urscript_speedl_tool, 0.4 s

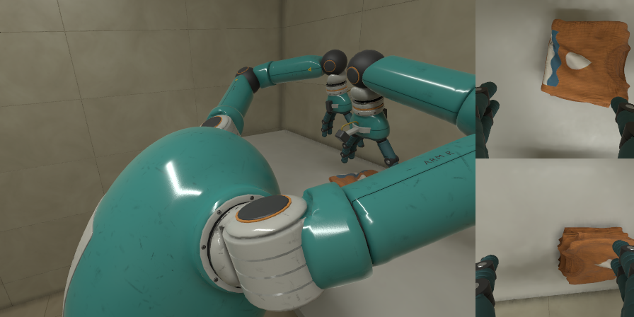R 303 261 610, 23 96 17, -41 -7 91, 126, tips 0 -76 146, 12 74 147, -12 74 146. L 323 259 862, 21 97 10, 39 0 -92, 126, tips 0 75 145, 12 -74 146, -12 -74 147. Base. Camera 490, -2 34 94, 100 5 0

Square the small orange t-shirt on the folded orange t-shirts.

halt
